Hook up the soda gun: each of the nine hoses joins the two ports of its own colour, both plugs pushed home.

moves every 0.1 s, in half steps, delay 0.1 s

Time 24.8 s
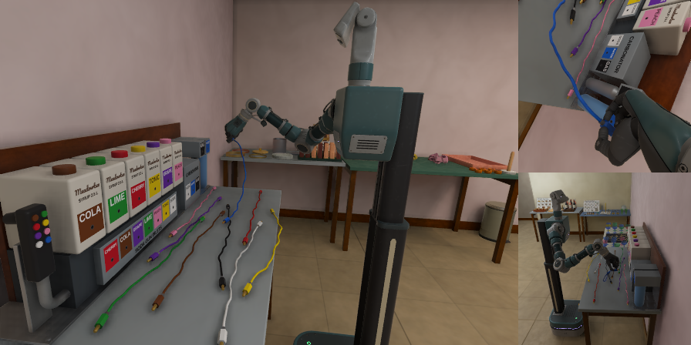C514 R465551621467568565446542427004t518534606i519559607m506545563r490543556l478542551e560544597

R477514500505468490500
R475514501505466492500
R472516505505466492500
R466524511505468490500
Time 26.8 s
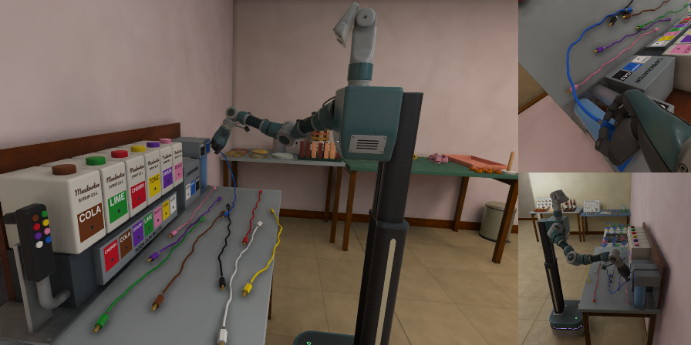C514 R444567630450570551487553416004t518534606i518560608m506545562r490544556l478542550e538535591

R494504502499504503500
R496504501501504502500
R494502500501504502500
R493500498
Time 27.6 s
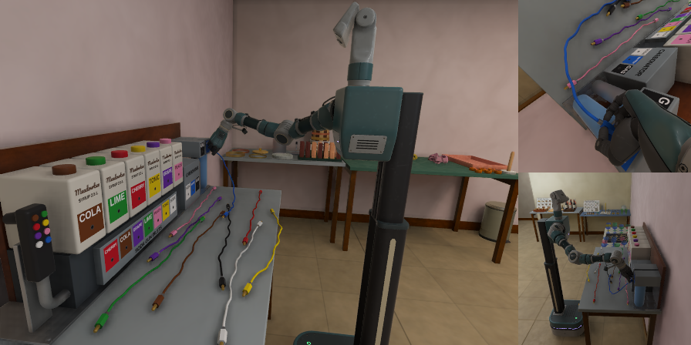C514 R440568631450569553484552416004t518534606i518560608m506545562r490544556l478542550e536534589

R502488493501496508500
R502488493501496508500
R503488492501496508500
R503490492500496506500
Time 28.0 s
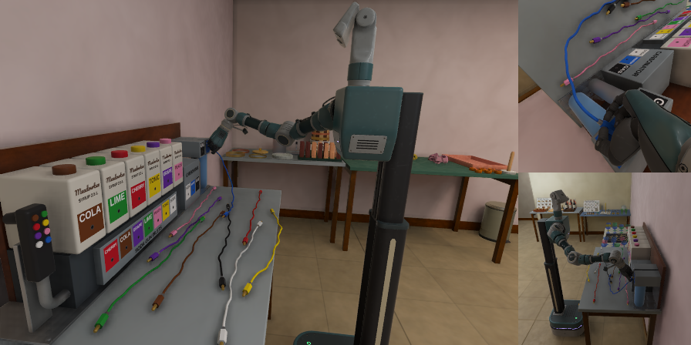C514 R439566630445566551483551416004t518534606i518560608m506545562r490544556l478542550e538536590

R502488493500496506500
R501490491502494510500
R498494494503488518500
R497496499504486522500
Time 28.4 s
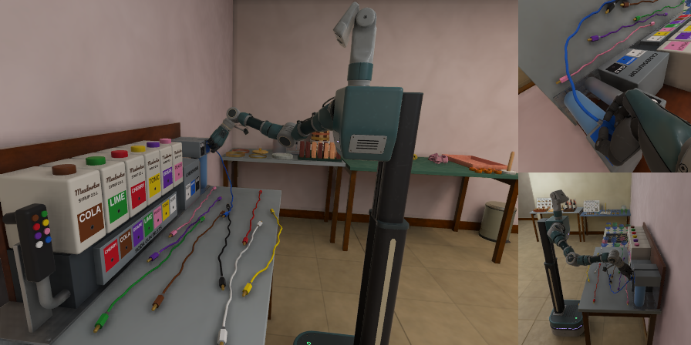C514 R439564629438561549483551415004t518534606i518560608m506545562r490544556l478542550e541539591

R500498500502490516500
hold
Ri502491495
hold
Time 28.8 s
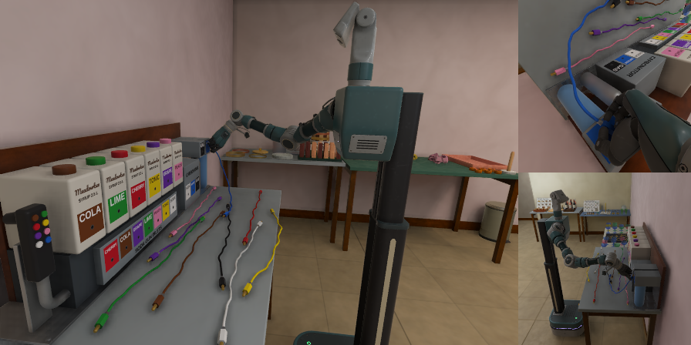C514 R438564629430554546484550415004t518534606i518560608m506545562r490544556l478542550e543541591

hold
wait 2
R503496497
hold
hold
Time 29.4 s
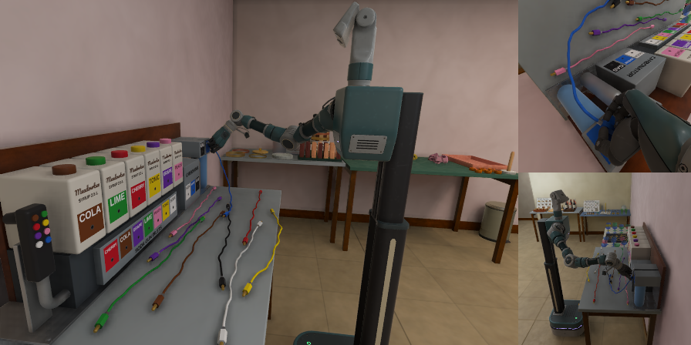C514 R438564629430555546484550415004t518534606i519560608m506545562r490544556l478542550e543541591

hold
R505498496500502496500
R507498495499508486500
R509498495498514479500
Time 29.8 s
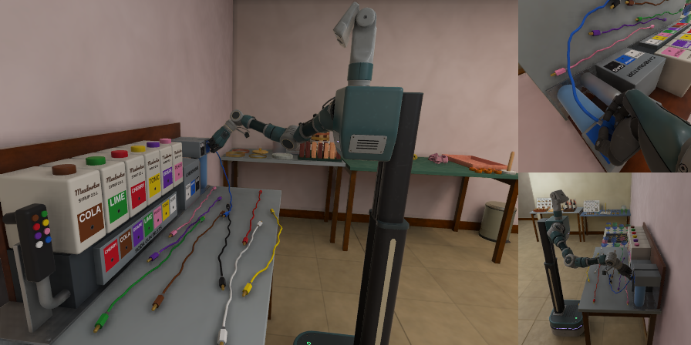C514 R439564629432557547484551415004t518534606i519560608m506545562r490544556l478542550e542539591

R504498494500506494500
R499498496503492514500
R500498500503488518500
hold
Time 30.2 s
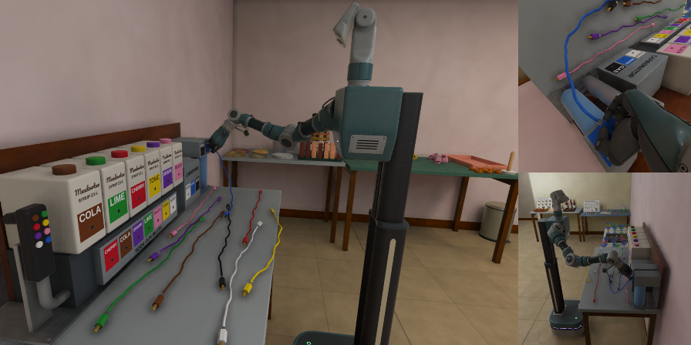C514 R438564629431556547484551415004t518534606i519560608m506545562r490544556l478542550e543540591

R501496497500498504500
hold
hold
hold
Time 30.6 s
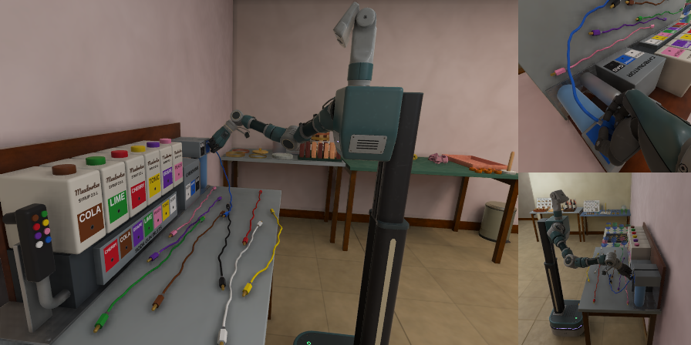C514 R438564629430554546483550415004t518534606i519560608m506545562r490544556l478542550e544541591

hold
hold
hold
R505498496
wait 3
R516506496
